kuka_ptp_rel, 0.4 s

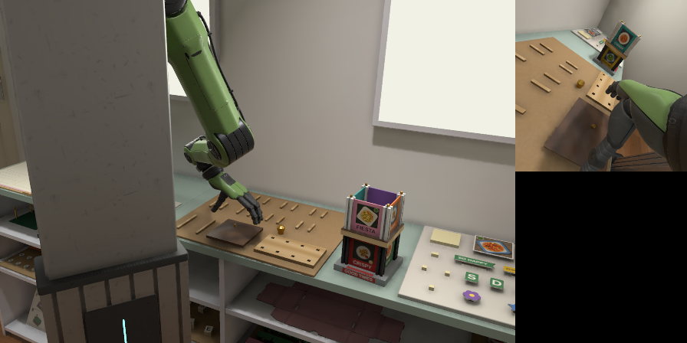R joints -13 24 86 -105 144, 211 -406 74, -2 -4 -100, -81 -58 4, 96, tips 15 -30 112, 21 123 113, 4 124 114, -12 125 110. Torso joints 877. Base. Camera -924 114 685, 83 -43 -35, -45 -89 1

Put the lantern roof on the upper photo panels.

PTP_REL {A1 3.87, A2 -1.87, A3 -11.77, A4 8.75, A5 -1.02}
